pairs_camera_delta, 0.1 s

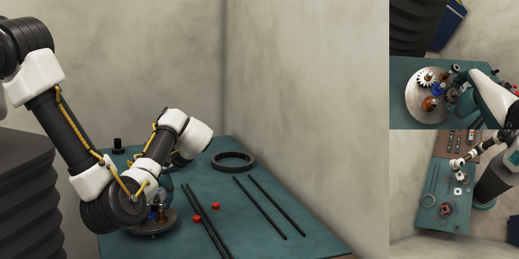R -98 187 1263, 0 94 34, -87 -17 46, 43, tips 15 18 124, 23 76 125, 6 75 125, -10 42 56, -22 41 51. Base. Camera 1491, -1 -94 -33

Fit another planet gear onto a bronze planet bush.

position x=+0 y=-3 z=-2 grip=+1 thumb thumb_x=+0 thumb_y=-1 thumb_z=+0 index index_x=+0 index_y=-1 index_z=+0 middle middle_x=+0 middle_y=+2 middle_z=+0 ring ring_x=+0 ring_y=+0 ring_z=+3 little little_x=+0 little_y=+0 little_z=+2 | base forward=+0 left=+0 turn_left=+0.0
